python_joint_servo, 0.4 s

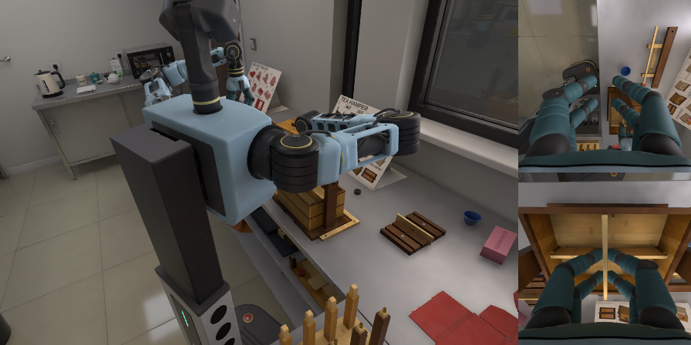R joints 88 26 -103 108 84 -78 12, 397 -40 150, 1 0 -100, 32 95 0, 0, tips 18 -7 130, 19 8 130, -19 8 130, -19 -7 130. L joints 104 71 -85 114 -78 105 25, 411 299 343, 0 0 -100, 94 -34 0, 20, tips 19 18 131, 19 -18 131, -19 -18 131, -19 18 131. Torso joints 782. Base. Camera -314 -538 753, 58 61 -54, 69 -72 -9
right.servo_j([1.544, 0.452, -1.789, 1.891, 1.458, -1.362, 0.215])
right.gripper.move(0.000)
right.move_thumb(0.018, -0.007, 0.130)
right.move_index(0.019, 0.008, 0.130)
right.move_middle(-0.019, 0.008, 0.130)
right.move_ring(-0.019, -0.007, 0.130)
left.servo_j([1.823, 1.240, -1.487, 1.997, -1.361, 1.825, 0.439])
left.gripper.move(0.020)
left.move_thumb(0.019, 0.018, 0.131)
left.move_index(0.019, -0.018, 0.131)
left.move_middle(-0.019, -0.018, 0.131)
left.move_ring(-0.019, 0.018, 0.131)
torso.move(0.782)
base.move(0.000, 0.000, 0.000)

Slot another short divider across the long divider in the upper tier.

right.servo_j([1.534, 0.448, -1.795, 1.886, 1.447, -1.355, 0.217])
right.move_thumb(0.018, 0.016, 0.117)
right.move_index(0.019, -0.029, 0.101)
right.move_middle(-0.019, -0.028, 0.101)
right.move_ring(-0.019, 0.030, 0.101)
left.servo_j([1.823, 1.242, -1.487, 1.998, -1.360, 1.824, 0.439])
